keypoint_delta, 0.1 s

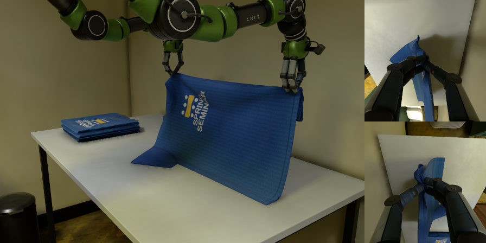R 330 144 984, -1 100 -1, -74 -1 -68, 0, tips 0 -10 145, 12 5 146, -12 7 146. L -40 144 1507, -1 100 0, 90 1 45, 0, tips 0 5 145, 12 -8 147, -12 -10 146. Base. Camera 475, 0 24 97, 100 1 0

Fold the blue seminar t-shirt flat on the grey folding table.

R501494499504500503504501503t500527484i500478488m500477488 L501494500503500503503501503t500471481i500523487m500522489
